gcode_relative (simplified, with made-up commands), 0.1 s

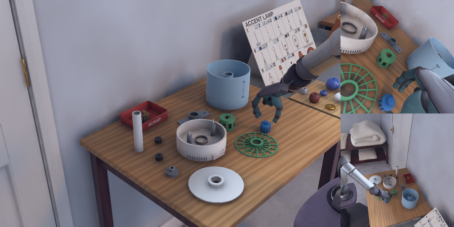R 459 -161 59, 0 0 -100, 99 13 0, 46, tips 15 16 124, 24 77 126, 6 77 125, -10 40 66, -21 39 59. Base. Camera -273 967 867, 63 -59 -52, -69 -72 -2

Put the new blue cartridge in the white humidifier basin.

G91 G1 X-0.2 Y0.3 Z-5.8 A0.0 B0.0 C0.0 S45.9
M100 (thumb) -0.1 0.9 0.0
